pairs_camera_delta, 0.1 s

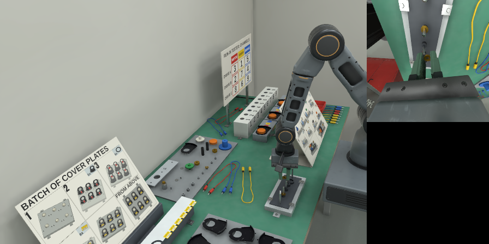R 389 204 1282, 11 89 43, -96 -2 29, 14. Base. Camera 878, -11 -89 -44

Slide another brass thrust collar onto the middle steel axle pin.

position x=-1 y=+0 z=+1 rotation rx=+0.2 ry=-0.1 rz=+0.1 grip=-7 | base forward=-11 left=+0 turn_left=+0.1
